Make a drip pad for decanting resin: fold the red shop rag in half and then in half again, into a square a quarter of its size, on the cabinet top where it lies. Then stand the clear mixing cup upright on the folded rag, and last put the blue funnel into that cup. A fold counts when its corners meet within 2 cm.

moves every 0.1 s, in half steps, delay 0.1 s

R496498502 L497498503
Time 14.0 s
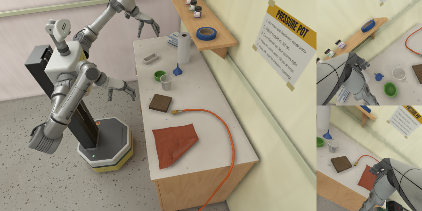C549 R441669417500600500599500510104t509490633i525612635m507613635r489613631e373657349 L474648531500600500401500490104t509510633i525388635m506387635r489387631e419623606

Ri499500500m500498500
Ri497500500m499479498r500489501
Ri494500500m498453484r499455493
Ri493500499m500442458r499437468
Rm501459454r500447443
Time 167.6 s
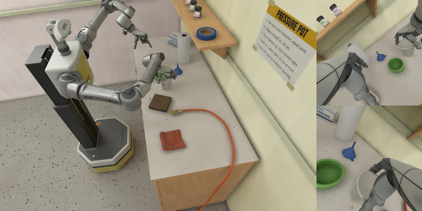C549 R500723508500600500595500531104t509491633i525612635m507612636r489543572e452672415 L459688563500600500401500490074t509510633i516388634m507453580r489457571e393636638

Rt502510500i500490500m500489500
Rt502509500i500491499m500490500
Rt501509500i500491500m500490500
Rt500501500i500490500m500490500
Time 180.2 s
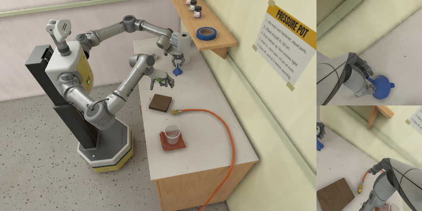C549 R493688453500600501599500510104t509490633i525608636m507612635r489544571e425653375 L524726552500600500401500486025t515469634i525429636m507429635r489457571e433662606

Lt501496500i500505500m500505500
Lt501496500i500505500m500505500
Lt501496500i500505500m500505500
Lt501496500i500505500m500505500
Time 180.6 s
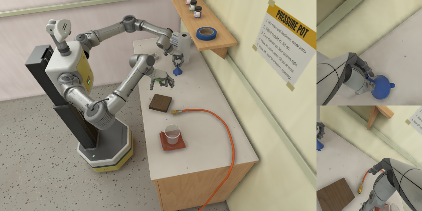C549 R493688453500600501599500510104t509490633i525608636m507612635r489544571e425653375 L524726552500600500401500486012t516464634i525435635m507435636r489457571e433662606

Lt501496500i500505500m500506500
Lt500498500i500506500m500506500
Li500502499m500501499
Lt501490497i499504498m500503498r500500499
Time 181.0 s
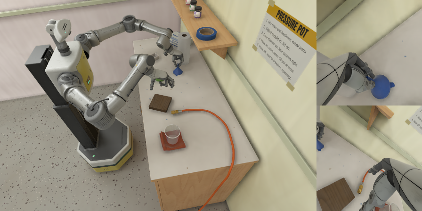C549 R493688453500600501599500510104t509490633i525608636m507612635r489544571e425653375 L524726552500600500401500486005t516462635i526440636m507441636r489457571e433662606

Lt502481493i498507497m499506496r500500497
Lt503477491i498510496m499509495
Lt502479491m499509495r500500497
Lt502480492i497513495m500509495r500500497
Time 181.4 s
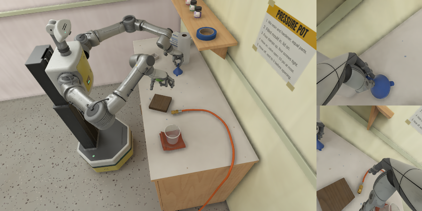C549 R493688453500600501599500510104t509490633i525608636m507612635r489544571e425653375 L524726552500600500401500486002t517458634i526439636m506442635r489456569e433662606

Lt502481493i497511496r500500497
Lt502481493r500500497
Lt502481492m499509496r500499497
L497496500t502481492r500499497
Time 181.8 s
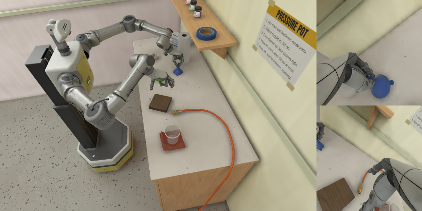C549 R493688453500600501599500510104t509490633i525608636m507612635r489544571e425653375 L524726552500600500401500486000t517457634i527439636m507442634r489456565e433662606

R496496507506500500500 L494480500t502481492r500499497
R497494516514500502500 L484460500494500500500t502482492r500499498
R496494523523500504500 L457450498483500499500t502482493
R495492530531500503500 L429450497471500497500t501483493r500498499
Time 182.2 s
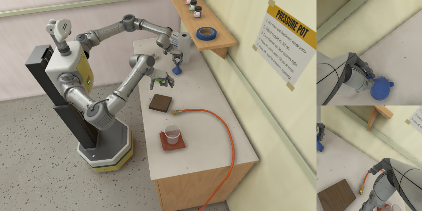C549 R493688455499600505599500510104t509490633i525608636m507612635r489544571e425654375 L523722552500600498401500486000t518456633i527439636m506446633r489455561e432660607

R494494535534500503500 L412454496464502496500t501483493
R495494537534500503500 L407456495461502496500t501483493
R496494536536500504500 L413462495461500496500t501483493
R497494534539500504500 L421464494461500496500t501483493
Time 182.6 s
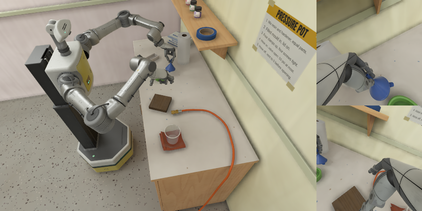C549 R492687462497596528599500510104t509490633i525608636m507612635r489544571e424658373 L507712550504597476401500487000t518455633i527439636m506446633r489453560e420658623

R497496534539500504500 L437466491460502498500t501483493
R496496536537500503500 L448466490460502498500t501483493
R496498536537502503500 L464470490461502496500t501483493
R496498536537500503500 L475472489460502495500t501483493
